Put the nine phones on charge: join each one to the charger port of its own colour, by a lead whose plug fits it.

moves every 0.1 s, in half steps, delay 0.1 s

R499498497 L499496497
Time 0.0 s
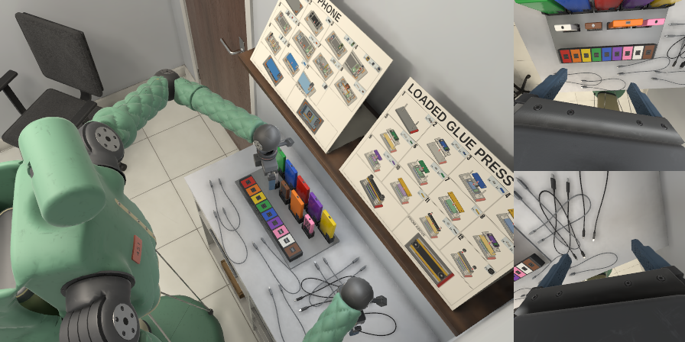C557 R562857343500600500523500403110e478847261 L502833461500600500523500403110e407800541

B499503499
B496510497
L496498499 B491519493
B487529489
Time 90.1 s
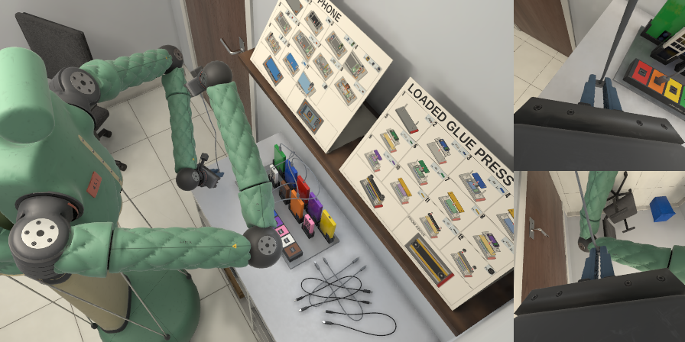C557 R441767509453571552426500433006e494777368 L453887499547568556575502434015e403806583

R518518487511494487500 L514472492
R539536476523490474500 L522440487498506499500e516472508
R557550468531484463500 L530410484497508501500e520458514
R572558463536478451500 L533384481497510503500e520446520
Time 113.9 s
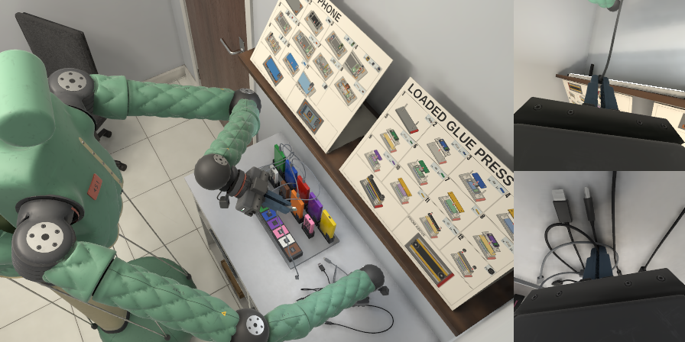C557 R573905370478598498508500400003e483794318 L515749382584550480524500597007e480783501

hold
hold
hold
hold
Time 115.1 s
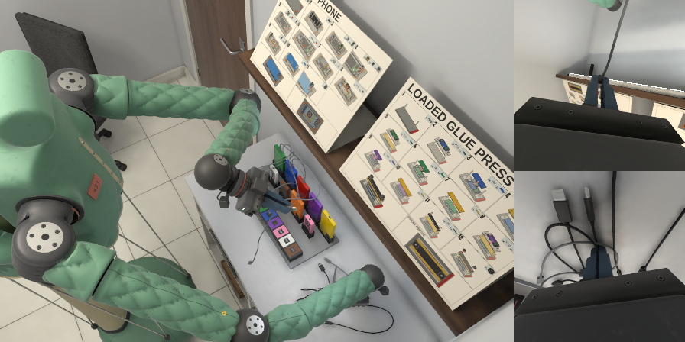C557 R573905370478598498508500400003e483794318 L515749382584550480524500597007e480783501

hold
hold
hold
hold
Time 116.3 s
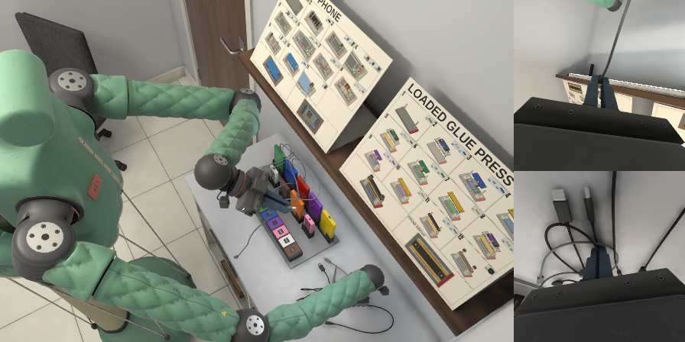C557 R573905370478598498508500400003e483794318 L515749382584550480524500597007e480783501

hold
hold
hold
hold
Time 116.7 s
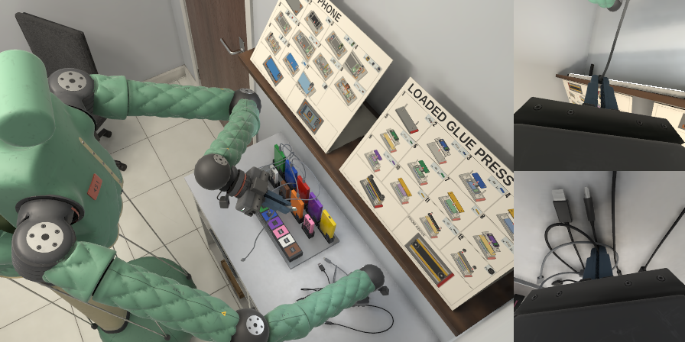C557 R573905370478598498508500400003e483794318 L515749382584550480524500597007e480783501

hold
hold
hold
hold
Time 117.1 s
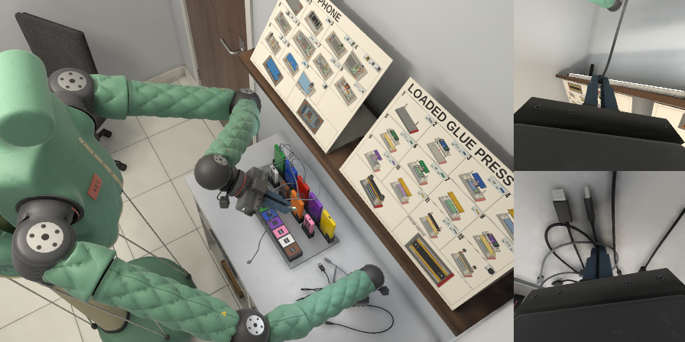C557 R573905370478598498508500400003e483794318 L515749382584550480524500597007e480783501

hold
hold
hold
hold
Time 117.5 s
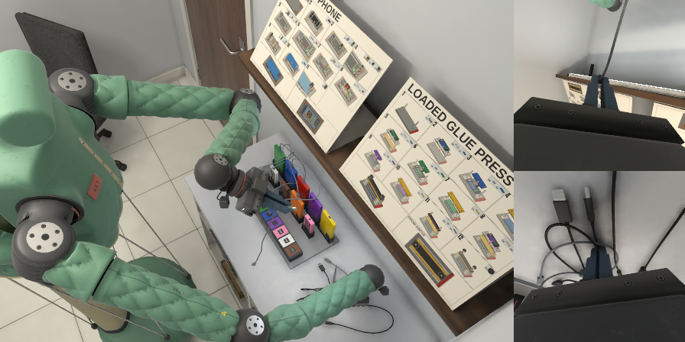C557 R573905370478598498508500400003e483794318 L515749382584550480524500597007e480783501

hold
hold
hold
hold
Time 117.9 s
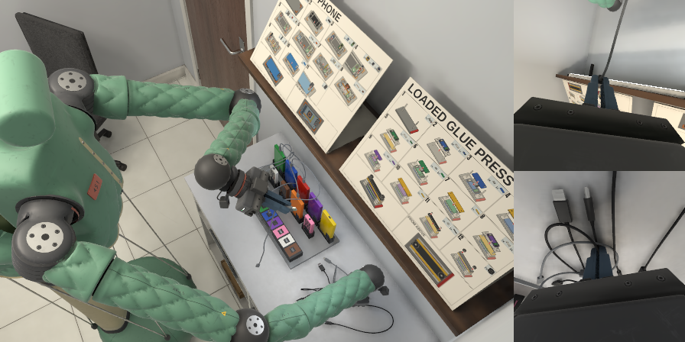C557 R573905370478598498508500400003e483794318 L515749382584550480524500597007e480783501

hold
hold
hold
hold
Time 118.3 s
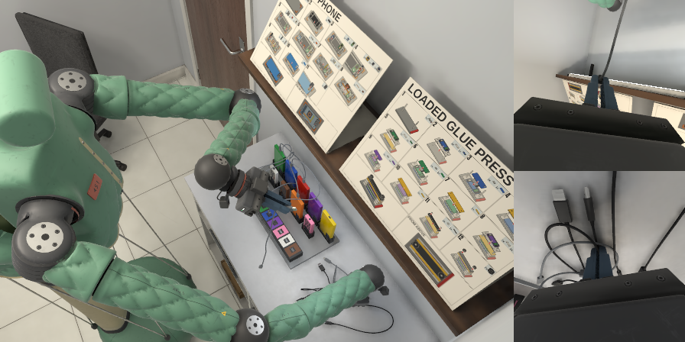C557 R573905370478598498508500400003e483794318 L515749382584550480524500597007e480783501

hold
hold
hold
hold
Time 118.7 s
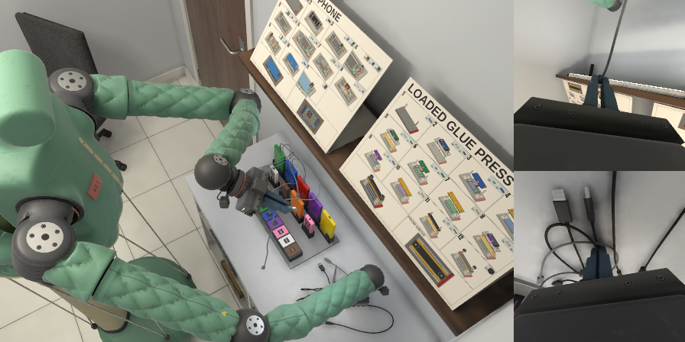C557 R573905370478598498508500400003e483794318 L515749382584550480524500597007e480783501

hold
hold
hold
hold
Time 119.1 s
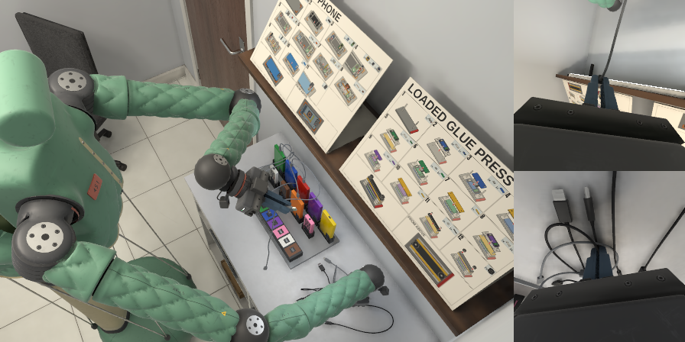C557 R573905370478598498508500400003e483794318 L515749382584550480524500597007e480783501

hold
hold
hold
hold
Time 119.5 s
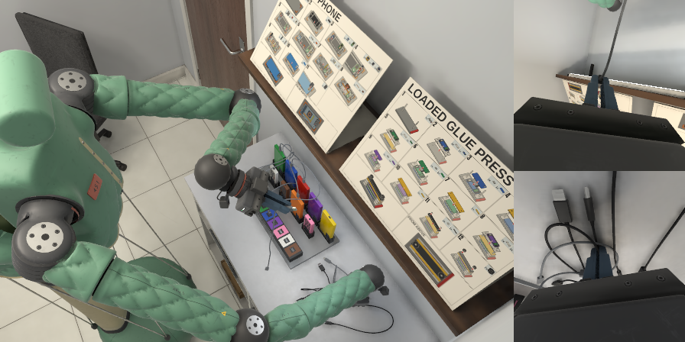C557 R573905370478598498508500400003e483794318 L515749382584550480524500597007e480783501

hold
hold
hold
hold
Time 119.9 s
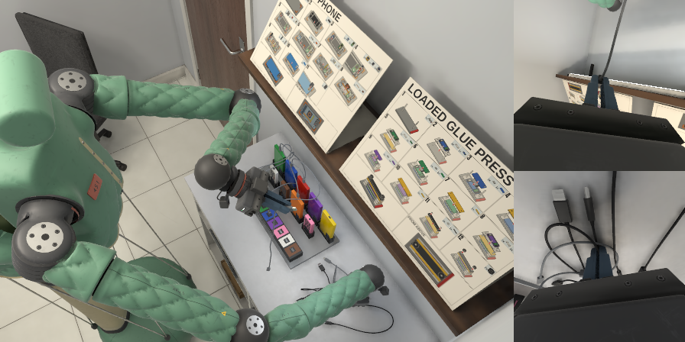C557 R573905370478598498508500400003e483794318 L515749382584550480524500597007e480783501

hold
hold
hold
hold
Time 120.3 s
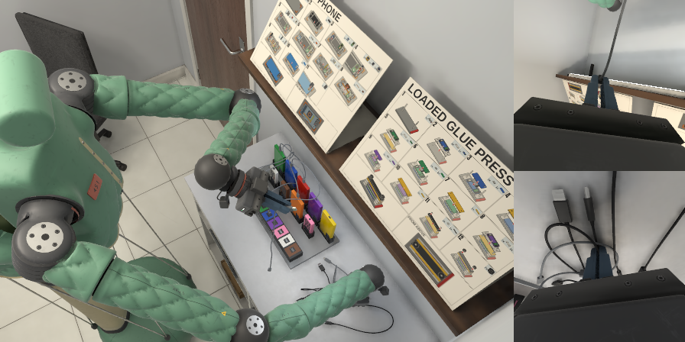C557 R573905370478598498508500400003e483794318 L515749382584550480524500597007e480783501

hold
hold
hold
hold
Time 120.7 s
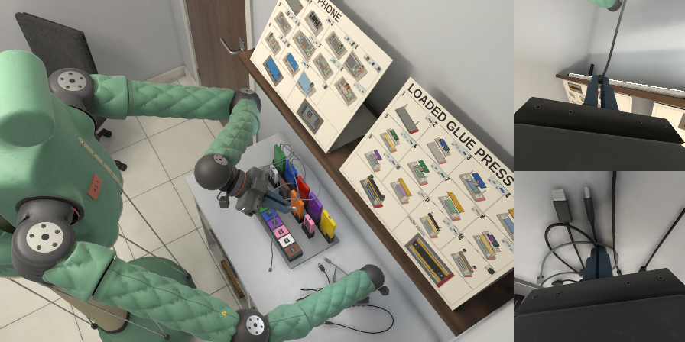C557 R573905370478598498508500400003e483794318 L515749382584550480524500597007e480783501

hold
hold
hold
hold
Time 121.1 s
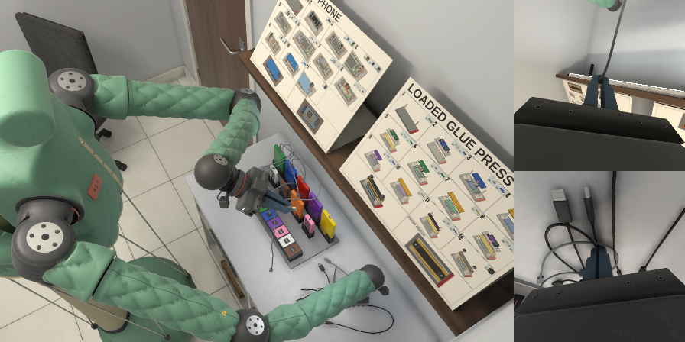C557 R573905370478598498508500400003e483794318 L515749382584550480524500597007e480783501

hold
hold
hold
hold
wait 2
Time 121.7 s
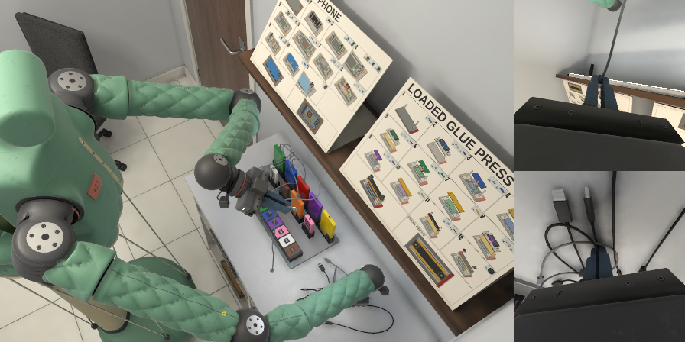C557 R573905370478598498508500400003e483794318 L515749382584550480524500597007e480783501

R494504504500500500539
hold
hold
hold
